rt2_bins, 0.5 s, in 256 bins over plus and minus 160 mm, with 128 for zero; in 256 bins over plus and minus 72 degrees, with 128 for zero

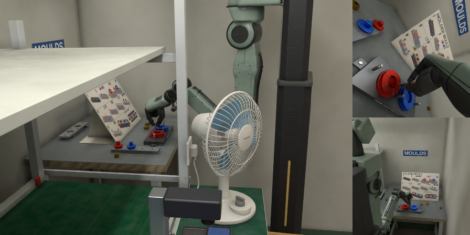R 517 -92 871, 18 -38 -91, 98 13 14, 0, tips 19 45 149, 22 67 151, 8 54 76, -13 52 67. Base. Camera -149 1437 1371, 33 -90 -27, -94 -33 -3

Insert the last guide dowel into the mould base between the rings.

0 128 128 121 128 127 128 255 128 128 128 128 128 128 128 128 128 128 128 128 128 128 128
